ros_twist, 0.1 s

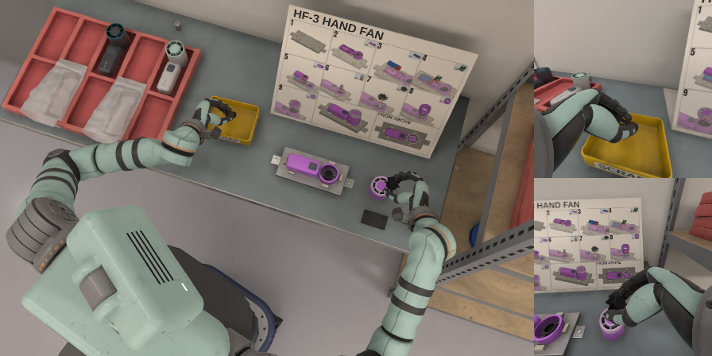R 580 -245 103, 8 72 -69, 99 -12 -1, 30, tips 14 16 105, 17 59 105, 4 59 105. L 525 188 64, 56 -43 -70, -61 -79 0, 8, tips 13 -28 104, 18 -49 106, 3 -50 105. Base. Camera 146 -215 1263, 24 18 -95, 56 -83 -2

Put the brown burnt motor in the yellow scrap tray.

right_twist: {linear: {x: 0.000, y: 0.000, z: 0.000}, angular: {x: 0.00, y: 0.00, z: 0.00}}
right_gripper: {position: 0.016}
right_thumb: {thumb_x: 0.000, thumb_y: 0.000, thumb_z: 0.000}
right_index: {index_x: 0.000, index_y: 0.000, index_z: 0.000}
right_middle: {middle_x: 0.000, middle_y: 0.000, middle_z: 0.000}
left_twist: {linear: {x: 0.009, y: -0.011, z: -0.067}, angular: {x: 0.00, y: 0.00, z: 0.00}}
left_gripper: {position: 0.000}
left_thumb: {thumb_x: 0.000, thumb_y: 0.000, thumb_z: 0.000}
left_index: {index_x: 0.000, index_y: 0.000, index_z: 0.000}
left_middle: {middle_x: 0.000, middle_y: 0.000, middle_z: 0.000}
cmd_vel: {linear: {x: 0.000, y: 0.000}, angular: {z: 0.00}}
